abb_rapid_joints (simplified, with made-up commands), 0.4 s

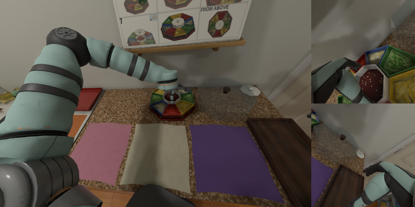R joints 68 92 -35 132 -134 94 -147, 480 -270 975, 0 0 -100, 100 0 0, 81, tips 13 -10 103, 18 89 104, 3 89 105. L joints 120 58 -114 108 -138 71 -91, 590 170 862, 2 -4 -100, -94 -34 0, 81, tips 13 19 99, 17 -97 101, 4 -97 101. Torso joints 155. Base. Head 26 36. Camera 199 37 1264, 57 35 -74, 42 -90 -11
T_ROB_R: MoveAbsJ [67.9,92.0,-34.7,131.7,-134.2,93.8,-146.5], v10, fine, tool0;
T_ROB_R: g_MoveTo 80.6;
T_ROB_R: Set_thumb [12.6,-10.2,103.3];
T_ROB_R: Set_index [17.8,89.0,104.3];
T_ROB_R: Set_middle [3.4,89.5,105.3];
T_ROB_L: MoveAbsJ [119.5,58.1,-113.9,108.1,-138.2,71.1,-91.2], v10, fine, tool0;
T_ROB_L: g_MoveTo 80.6;
T_ROB_L: Set_thumb [12.9,19.5,99.1];
T_ROB_L: Set_index [17.5,-96.8,100.8];
T_ROB_L: Set_middle [3.6,-97.3,101.0];
Set_torso [154.7];
Set_base [0.0,0.0,0.0];
Set_head [25.8,35.6];

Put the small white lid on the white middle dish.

T_ROB_L: MoveAbsJ [119.8,58.2,-113.9,108.1,-137.9,71.2,-91.6], v10, fine, tool0;
T_ROB_L: Set_thumb [12.8,19.2,98.8];
T_ROB_L: Set_index [17.6,-98.8,98.8];
T_ROB_L: Set_middle [3.6,-97.4,101.0];
